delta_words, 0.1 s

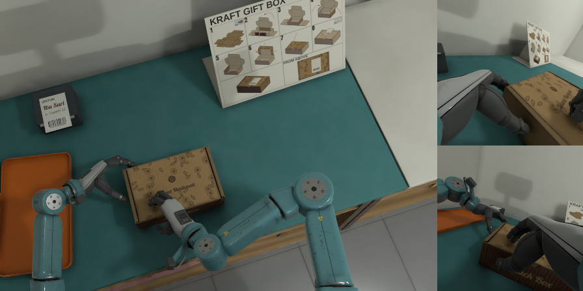R -164 1255 312, -56 82 15, -25 -33 91, 51, tips 15 14 124, 21 80 125, 5 80 125. L -254 1286 418, 82 57 -8, -7 -4 -100, 89, tips 15 5 124, 21 -98 126, 4 -98 125. Base. Camera 1338, 0 93 38, 100 0 0

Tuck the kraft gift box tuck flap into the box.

R left 1 down 2 open 1t500500500i500500500m500501500 L right 0 close 1t500500500i500500500m500500500 B500500500
